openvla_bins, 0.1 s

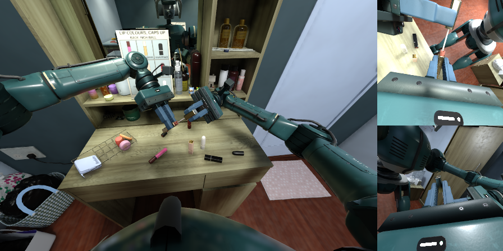R 7 -31 347, -57 39 -73, -52 -85 -6, 14. L -54 -4 396, 51 86 5, -56 38 -73, 13. Base. Head -7 41. Camera 1212, 0 -75 -66

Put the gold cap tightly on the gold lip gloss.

123 130 133 128 128 128 1 128 128 128 128 128 128 1 128 128 128 128 128
